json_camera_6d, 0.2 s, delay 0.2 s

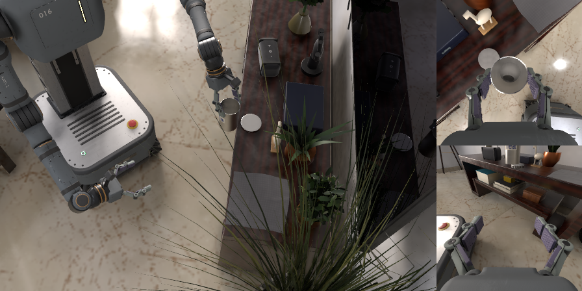R -268 104 1517, 77 -34 54, 58 73 -37, 100. L 39 -135 1505, 29 73 62, -71 60 -37, 67. Camera 1810, 4 -48 -88
{"right": {"position": [-0.268, 0.104, 1.517], "rotation": [0.266, -0.596, -0.758, 0.580, 0.727, -0.369], "gripper": 0.100}, "left": {"position": [0.039, -0.135, 1.505], "rotation": [0.638, 0.338, -0.692, -0.714, 0.596, -0.367], "gripper": 0.067}}

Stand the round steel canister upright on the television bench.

{"right": {"position": [-0.268, 0.104, 1.517], "rotation": [0.265, -0.598, -0.757, 0.580, 0.726, -0.370], "gripper": 0.100}, "left": {"position": [0.117, -0.184, 1.526], "rotation": [0.826, 0.095, -0.555, -0.400, 0.792, -0.460], "gripper": 0.055}}
